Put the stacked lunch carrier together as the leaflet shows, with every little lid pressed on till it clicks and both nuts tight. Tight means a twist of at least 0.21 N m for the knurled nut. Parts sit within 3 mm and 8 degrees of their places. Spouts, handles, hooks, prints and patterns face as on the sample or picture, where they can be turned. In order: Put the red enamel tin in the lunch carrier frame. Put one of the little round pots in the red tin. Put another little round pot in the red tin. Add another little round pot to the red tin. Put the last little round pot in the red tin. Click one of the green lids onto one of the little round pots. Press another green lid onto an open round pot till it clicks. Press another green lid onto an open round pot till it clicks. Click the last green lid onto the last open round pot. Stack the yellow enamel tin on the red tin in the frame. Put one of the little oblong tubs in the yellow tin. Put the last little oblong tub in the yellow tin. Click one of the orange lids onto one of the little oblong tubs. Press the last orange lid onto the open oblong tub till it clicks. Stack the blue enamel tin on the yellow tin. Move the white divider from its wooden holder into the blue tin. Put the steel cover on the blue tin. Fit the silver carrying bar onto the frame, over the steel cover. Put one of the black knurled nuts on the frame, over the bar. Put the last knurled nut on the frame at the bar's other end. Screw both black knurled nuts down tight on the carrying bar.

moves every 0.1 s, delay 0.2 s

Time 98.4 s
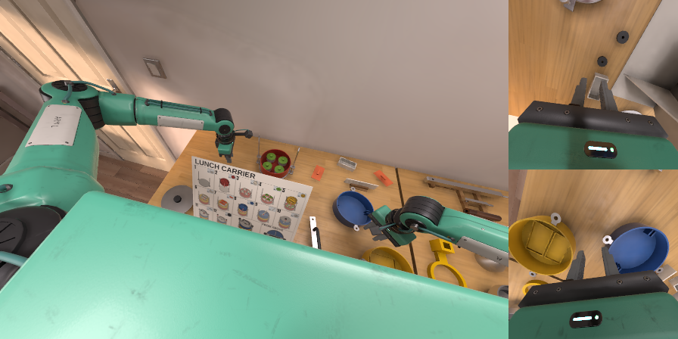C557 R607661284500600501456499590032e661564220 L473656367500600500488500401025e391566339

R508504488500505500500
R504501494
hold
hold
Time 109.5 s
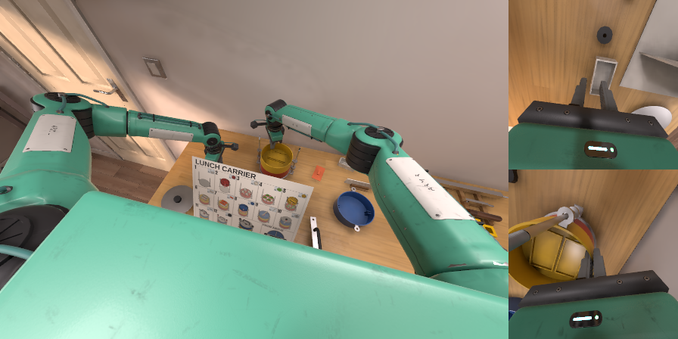C557 R523664390501600500476500597003e573581316 L458672366500600501475500403025e384570333

L500516499
R501498498 L500516499
R501492498 L500515498
R501484498 L501511499
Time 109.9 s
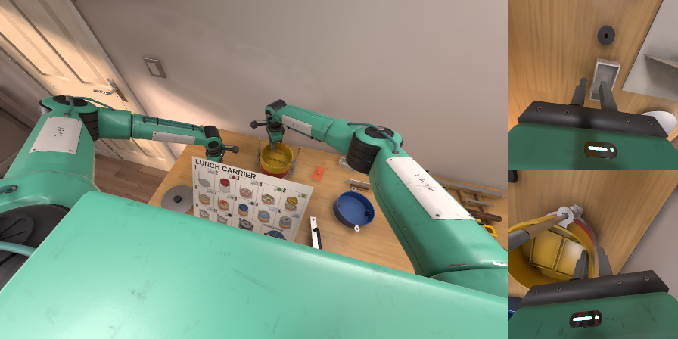C557 R523664390501600500476500597017e573582316 L458677366500600500475500403025e386572333

R501474498
R501467498500502500500 L501500499500500500475
R506463497500507500500
R515465495500511500509
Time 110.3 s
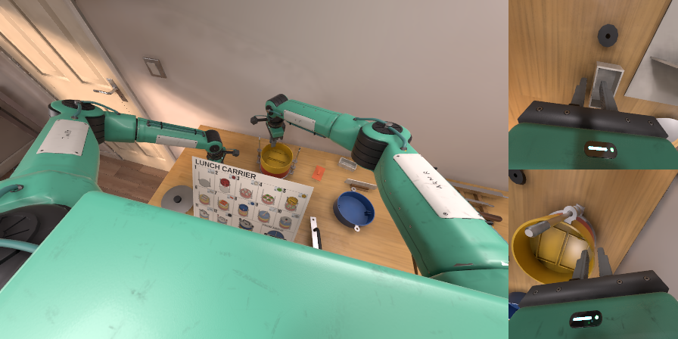C557 R523656390501600500477500597017e576578316 L458682366500600500475500403023e387575333

R530482493500511500500
R544502490500511500500
R551513489500511500500
R551514489500510501500 L501498499
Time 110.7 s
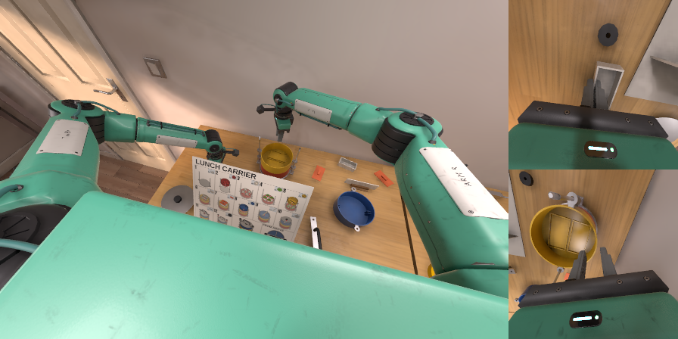C557 R532646388501600500491500600026e586571316 L458682366500600500475500403002e388575333

R550514488500510501500 L500492498
R549513488500510500500 L501484498
R549513489500510500500 L507478499
R549513489500510500500 L514474500500501500500e506490506
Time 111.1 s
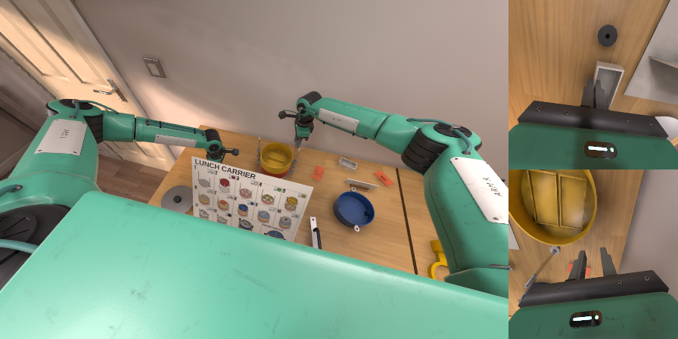C557 R553653384500600500507500600026e602573309 L458679366500600500475500403002e387575333

R550513489500510500500 L525469501500502500500e513487511
R551514489500510500500 L534465501500502500500e519488514
R550514489500510500500 L538464501500502500500e522488515
R549513489500510500500 L539463501500502500500
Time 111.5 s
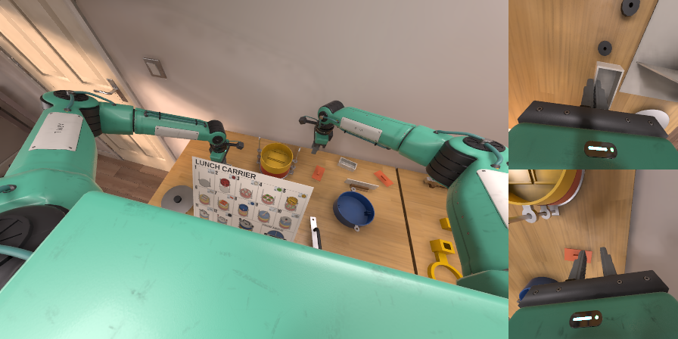C557 R574659380500600500522500598026e616576302 L466668367500600500473501404002e388570335

R548513488500510500500 L540464501500503500500
R548513489500510500500 L542467501500503500500
R547512490500510500500 L545474502500503500500
R544512490500509500500e511503489 L548483502500503500500e544496515
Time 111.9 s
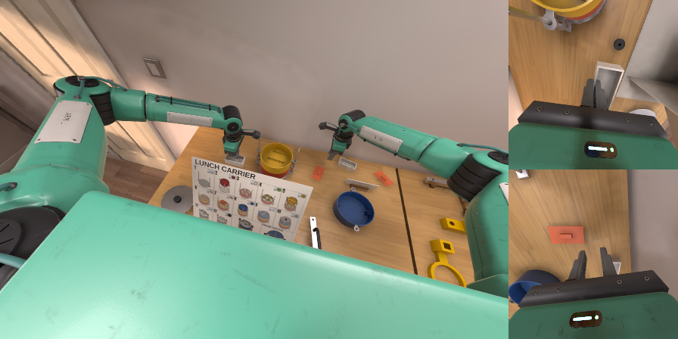C557 R595665375500600500536500593026e625578293 L483653368500600501470501405002e397565341

R539511490500508499500 L551492503500502500500e547499515
R530507493500507499500 L551501503500502500500e549505512
R521505494500505500500 L550508502500502499500e550510509
R512502496 L547512502501503499500
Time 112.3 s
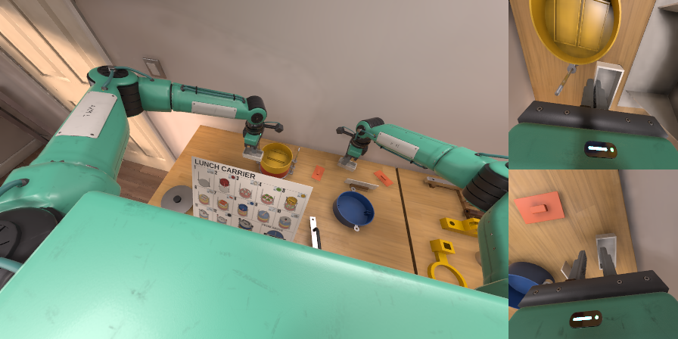C557 R613670371500600500548500588026e631579287 L503647369500600500466500406002e414563348

R506500498500501500500 L541512502
L532512501
L518517500500501500500
L505521500
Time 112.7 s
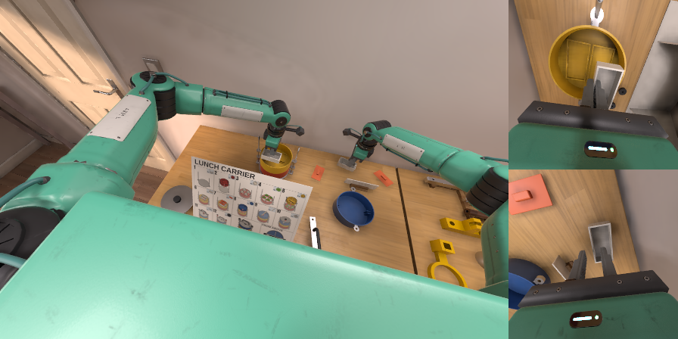C557 R618672370500600500551500586026e632580285 L523652370500600500463500407002e434567351

L499519499
L498513499
L498507499
L499501499
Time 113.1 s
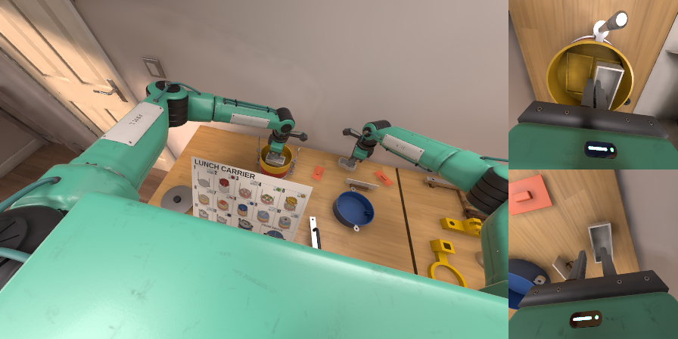C557 R618672370500600500551500586026e633580285 L526660370500600500462500407002e441573350

hold
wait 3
R498499499 L498499500
R497498499 L497499500
hold
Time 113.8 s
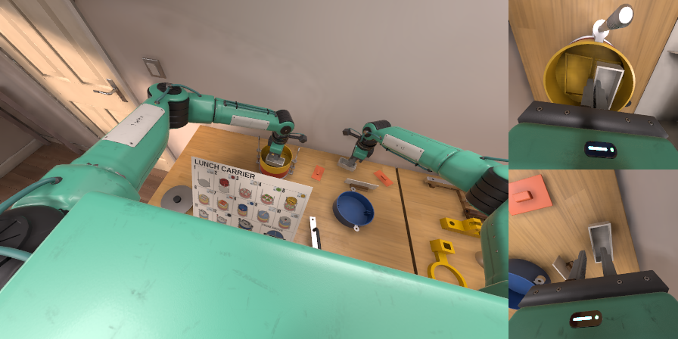C557 R618672370500600500551500586026e633580285 L526661370500600500462500407002e441574349

hold
R499499499
hold
L499501499
L498503498
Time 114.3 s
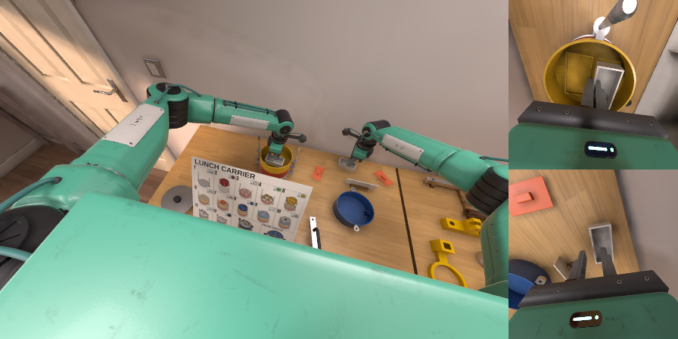C557 R617672371500600500551500586026e632580285 L526661371500600500462500407002e440574350

L498505498
L498506498
L498506498
L498506499e503503499
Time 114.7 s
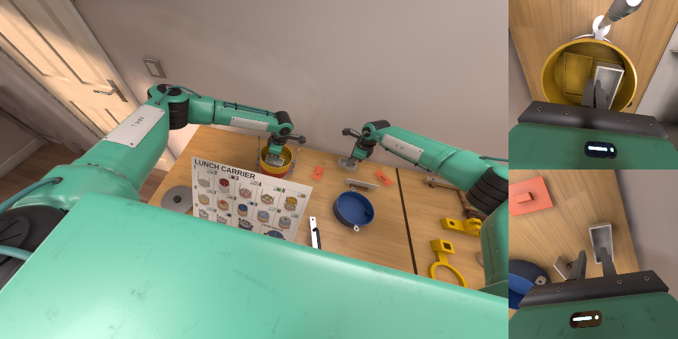C557 R617672371500600500551500586026e632580285 L526663370500600500462500407002e440575349

L499504499e506501500
hold
L499500499
hold
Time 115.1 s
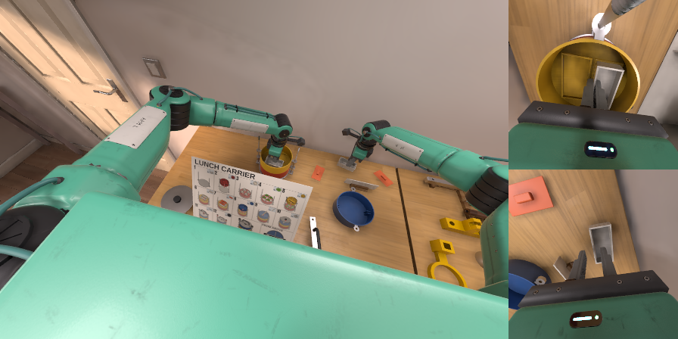C557 R617672371500600500551500586026e632580285 L526666370500600500462500407002e441576349

hold
R499505499 L499499499500500500511
R499512499
R498516499
R498516499 L499498499
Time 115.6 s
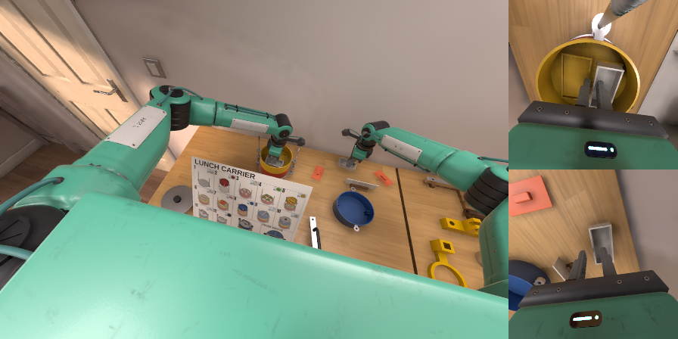C557 R617673371500600500551500586026e632580286 L526666370500600500462500407013e441576349

R498513499 L498491499
R499510498 L498483499
R499505498 L496473499500499500500
R499501499501501499474 L491469499500497500500
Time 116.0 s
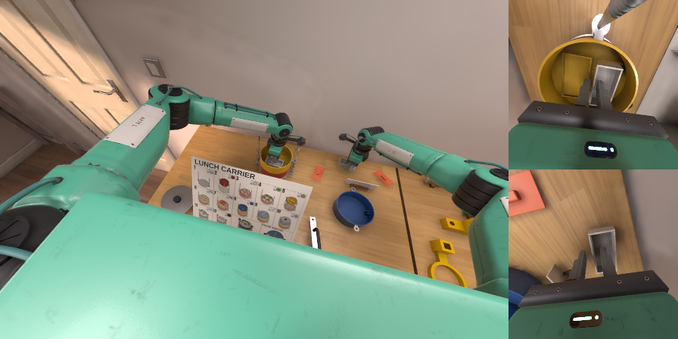C557 R617680370500600500551500586026e629584287 L525664370500600500462500407013e441575349

L476472499500491500500
R499498499500500500500 L460480498500486500500e461486499
L450488497500483500500e454488496
L447493497500482500500e453491493
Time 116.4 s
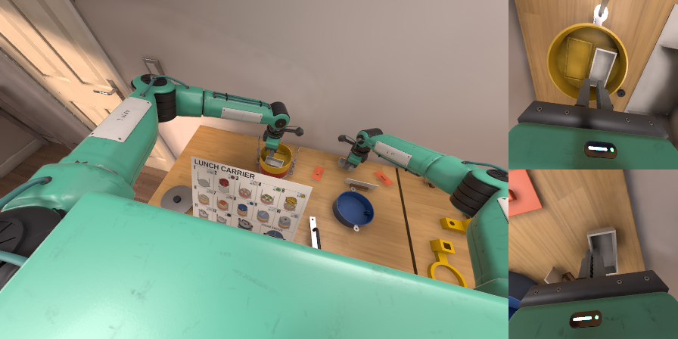C557 R617682370500600500552500585002e629585287 L518652370500600500471500404013e433569350

L447499497499483500500
R499497499 L449504498499484500500
R500491499 L456506498500486500500
R499484499 L465506498500489500500
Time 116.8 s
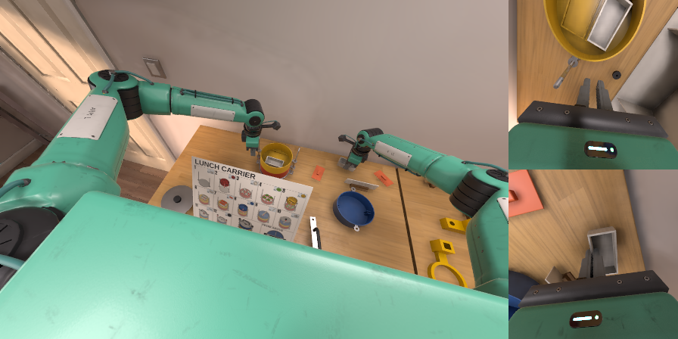C557 R617681370500600500552500585002e629585287 L496650369500600500497500400013e413565347

R493478498500496500500 L475505498500492501500
R484475498500492500500 L484503498500495501500
R473473499500487500500 L492501499
R464472499500483500500 L497500499
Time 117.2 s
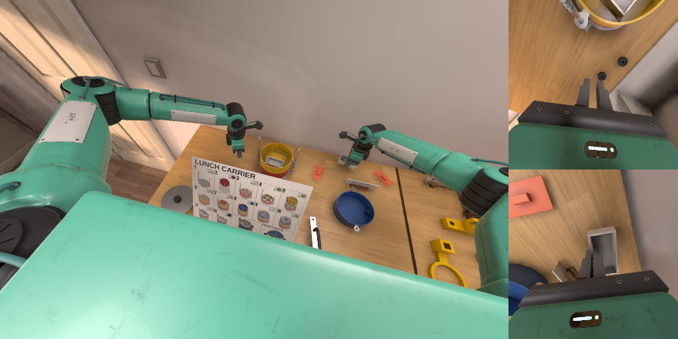C557 R615675370500600500548500587002e632582286 L483653369500600500512500401013e400566342

R460473500500482500500
R459474501500482500500
R458474503500481500500
R458474504500481500500
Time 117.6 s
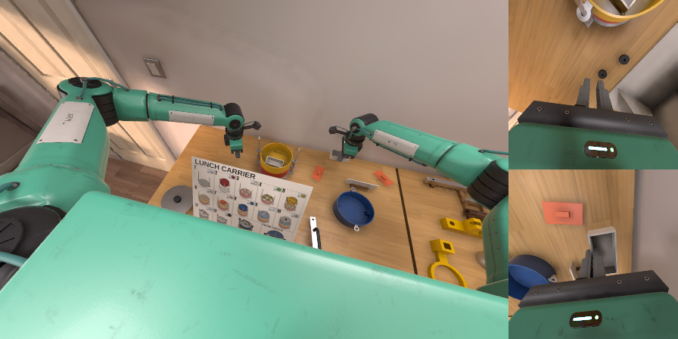C557 R600663371500600501526499597002e632576288 L481653369500600500513500401013e398566342

R458474504500481500500
R459476504500481501500e482489519
R460477505500481501500
R464480504500482500500
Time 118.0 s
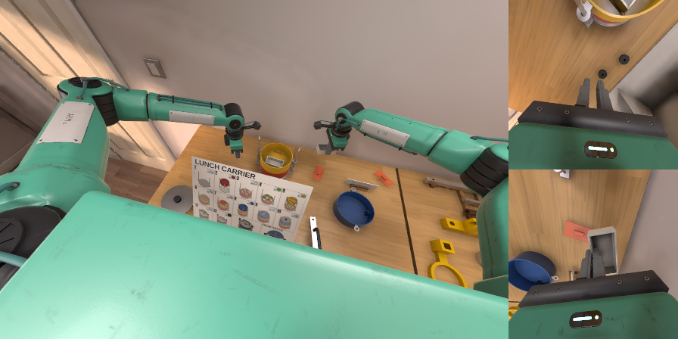C557 R582652373500600501497499600002e627572293 L482653369500600500513500401013e398566342

R466482504500481500500
R468484504500481500500
R472487503500482500500
R475489502500482500500
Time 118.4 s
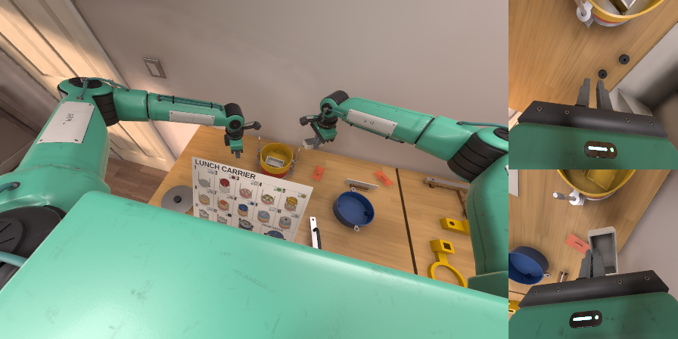C557 R566645375500600500469500595002e620568300 L482654369500600500513500401013e398566342

R478491502500481500500
R479492502500481501500
R481494502500481501500
R483496501501481500500
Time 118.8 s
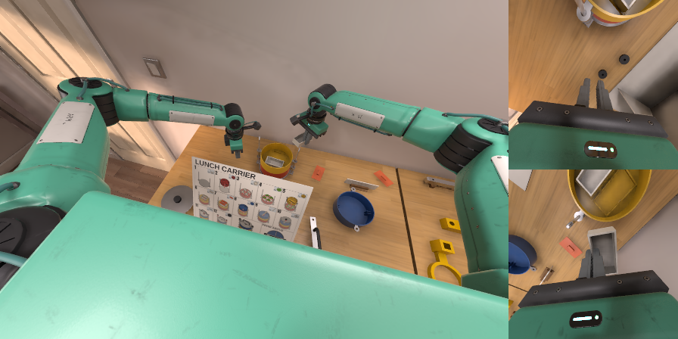C557 R556640377500600500444500583002e614566305 L482654369500600500513500401013e398566342

R485497501501481500500
R486498501500482500500
R488499501500482500500
R489500500500481500500
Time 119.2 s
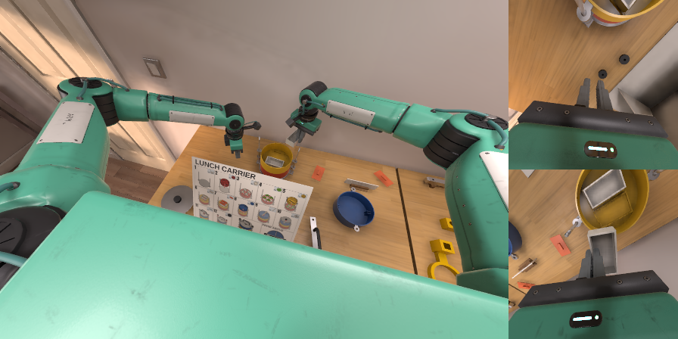C557 R548639378500600500423500564002e609565308 L482654369500600500513500401013e399566342

R490500500500481500500
R491501500500482500500
R492502500500482500500
R492503500500482501500
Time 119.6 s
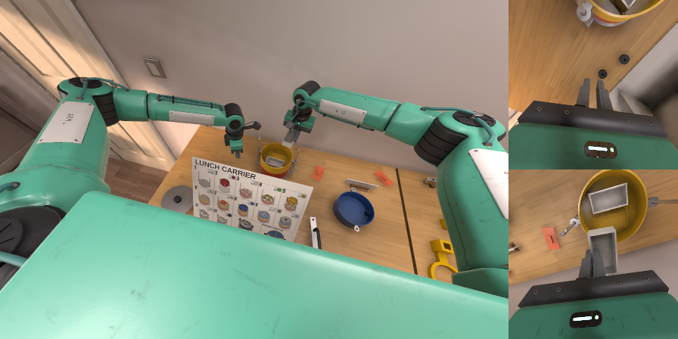C557 R543639379500600500408500540002e605566310 L482654369500600500513500401013e399566342

R492503500501481501500
R493503500501481500500
R494503500500481500500
R494503500500481500500
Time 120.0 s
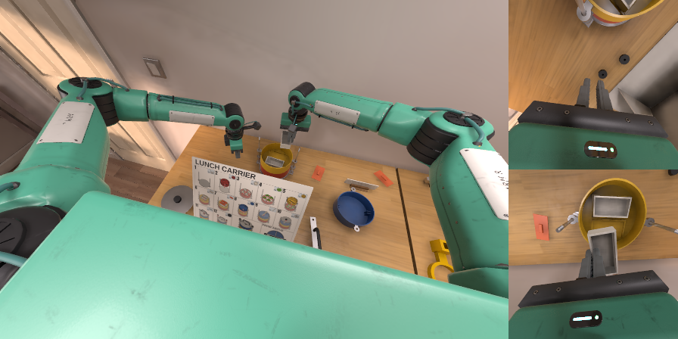C557 R540641380500600500401500513002e602567311 L482654369500600500513500401013e399566341

R494504500500481500500
R494504500500482500500
R495504500500482501500
R496504501501481501500
